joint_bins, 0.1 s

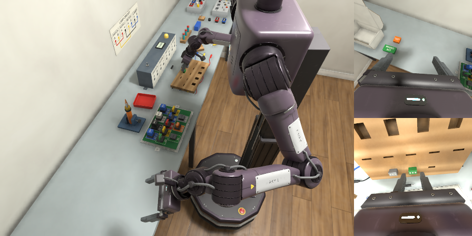R joints -22 21 37 86 -49 -47 40, 326 -523 58, 28 -10 -95, 35 94 0, 38. L joints -34 25 53 126 -65 -26 -121, 397 455 322, 75 2 -66, 4 -100 1, 110. Torso joints 918. Base. Camera 269 721 1051, 6 -63 -77, -100 -6 -3

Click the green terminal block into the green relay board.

129 128 125 124 133 130 125 87 128 128 128 128 128 128 128 255 128 128 128 128
